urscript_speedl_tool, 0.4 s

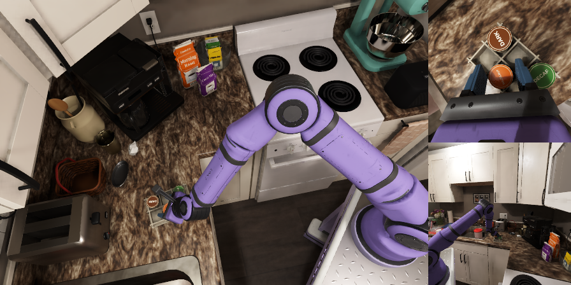R -244 897 265, -65 73 22, 31 -1 95, 56. Camera 950, -7 86 51, 100 8 0

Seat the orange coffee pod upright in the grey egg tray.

speedl(in_tool([0.012, 0.001, -0.010, 0.00, 0.00, 0.00]), a=5)
rq_move(104)
